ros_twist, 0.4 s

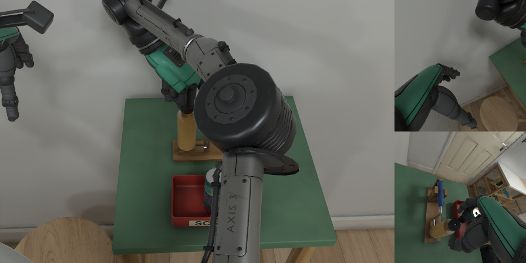R 588 -259 167, 0 1 -100, -56 -83 0, 59, tips 15 10 124, 24 84 125, 7 84 125, -10 41 66, -21 39 59. L 522 7 295, 0 0 -100, -100 0 0, 96, tips 15 12 123, 21 -106 124, 4 -106 125, -13 -107 122, -28 -104 102. Base. Camera 47 -195 708, 65 -11 -75, -13 -99 3

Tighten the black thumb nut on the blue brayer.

right_twist: {linear: {x: -0.031, y: 0.064, z: 0.145}, angular: {x: 0.00, y: 0.00, z: 0.71}}
right_gripper: {position: 0.060}
right_thumb: {thumb_x: 0.000, thumb_y: 0.000, thumb_z: 0.000}
right_index: {index_x: 0.000, index_y: 0.000, index_z: 0.000}
right_middle: {middle_x: 0.000, middle_y: 0.000, middle_z: 0.000}
right_ring: {ring_x: 0.000, ring_y: 0.000, ring_z: 0.000}
right_little: {little_x: 0.000, little_y: 0.000, little_z: 0.000}
left_twist: {linear: {x: 0.000, y: 0.000, z: 0.000}, angular: {x: 0.00, y: 0.00, z: 0.00}}
left_gripper: {position: 0.096}
left_thumb: {thumb_x: 0.000, thumb_y: 0.000, thumb_z: 0.000}
left_index: {index_x: 0.000, index_y: 0.000, index_z: 0.000}
left_middle: {middle_x: 0.000, middle_y: 0.000, middle_z: 0.000}
left_ring: {ring_x: 0.000, ring_y: 0.000, ring_z: 0.000}
left_little: {little_x: 0.000, little_y: 0.000, little_z: 0.000}
cmd_vel: {linear: {x: 0.000, y: 0.000}, angular: {z: 0.000}}
